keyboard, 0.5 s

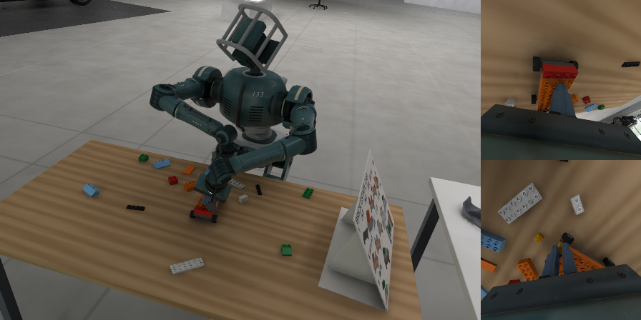R -8 765 1116, -1 100 0, 53 1 -85, 8. L -63 756 998, -24 88 42, -93 -34 16, 0. Base. Camera 828, 4 50 86, 100 -7 0

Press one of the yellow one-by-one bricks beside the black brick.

R> d1 r5 s1 z15
